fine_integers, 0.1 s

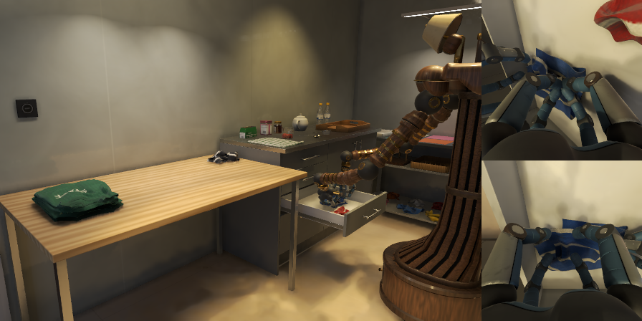R 659 -67 533, 0 0 -100, 70 71 0, 64, tips 0 -42 179, 42 0 179, 0 42 179, -42 0 179. L 673 58 506, 0 -68 -73, -71 52 -48, 6, tips 0 13 174, 11 1 171, -1 -12 172, -9 3 171. Base. Camera -438 2131 1319, 68 -70 -22, -72 -70 0
65874,-6681,53311,11929,29033,18,6363,0,-4167,17877,4184,-21,17885,21,4156,17885,-4162,-4,17882,67343,5812,50603,10321,-24829,9795,574,0,1316,17352,1087,63,17087,-73,-1219,17170,-916,295,17125,0,0,0

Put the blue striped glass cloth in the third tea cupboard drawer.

65859,-6714,55230,11938,29057,70,6340,0,-4127,17874,4209,-21,17879,21,4171,17881,-4175,-4,17878,67339,5795,50612,10362,-24958,9641,0,0,-707,15899,-1514,-14,15086,15,1596,15065,1688,41,15058,7,0,-1
